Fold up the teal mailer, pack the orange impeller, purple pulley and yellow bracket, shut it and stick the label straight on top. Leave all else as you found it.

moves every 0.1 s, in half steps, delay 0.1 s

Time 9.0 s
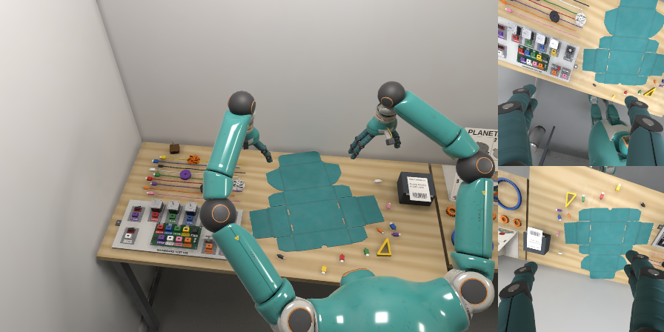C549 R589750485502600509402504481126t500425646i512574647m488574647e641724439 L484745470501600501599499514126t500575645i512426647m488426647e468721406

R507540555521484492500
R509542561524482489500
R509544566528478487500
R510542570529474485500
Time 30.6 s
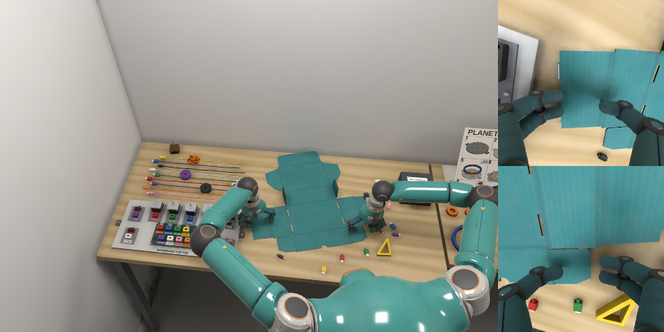C549 R591846469486599498598514513046t500468630i512531631m488531630e667769444 L492845479514599502598486513046t500532630i512469631m488469631e455766413

L506514505
L504512502
L503508500
L503508500
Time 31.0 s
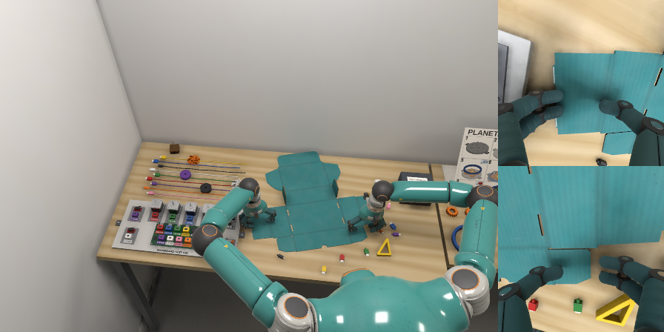C549 R591846469486599498598514513046t500468630i512531631m488531630e667769444 L493848480514599502598486513046t500532630i512469631m488469631e456768414

hold
Lm500499500
hold
Lm500499501
Li500500501
R493506498
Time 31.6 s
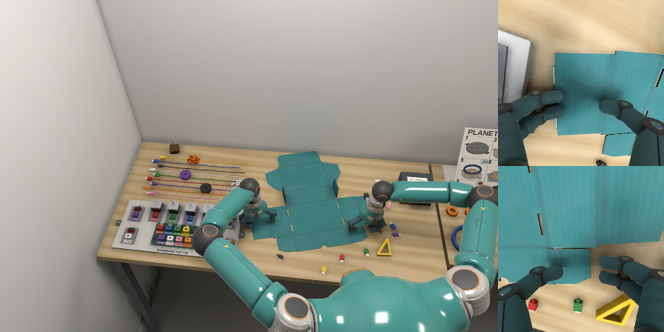C549 R591846468486599498598514513046t500468630i512531631m488531630e667769444 L493848480513599502598487513046t500532629i512469630m488469630e456768414

R488512497
R490514497 L502506499
R496512498
R500510500
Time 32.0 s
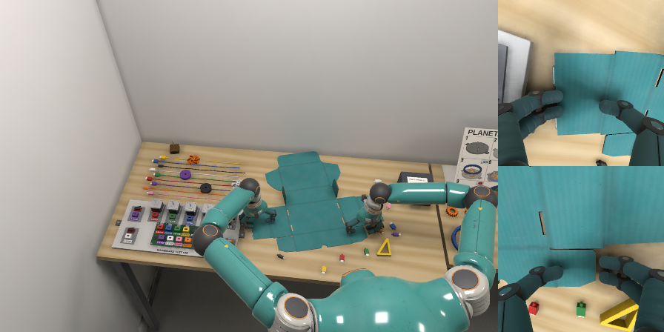C549 R590848468486599498598514513046t500468630i512531631m488531630e665771444 L493848480513599502598487513046t500532629i512469630m488469630e456768414

R501508502 Li500500502
R498508501 Lm500499502
Rm500500501
R494506499
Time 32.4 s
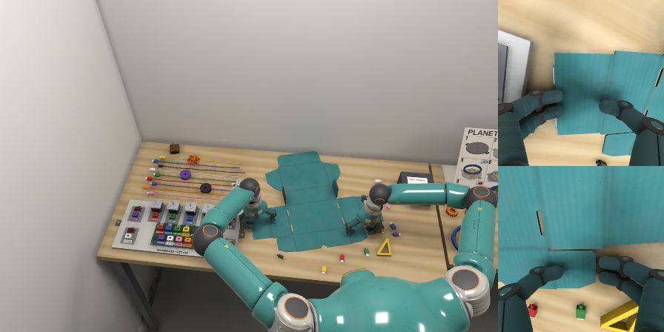C549 R590849468486599499598514513046t500468630i512531630m488531630e665771445 L493848480513599502598487513046t500532629i512469631m488469631e456768414

R493506500 Lm500498501
R490506500
R490506500
R492506499i500500502m500500502
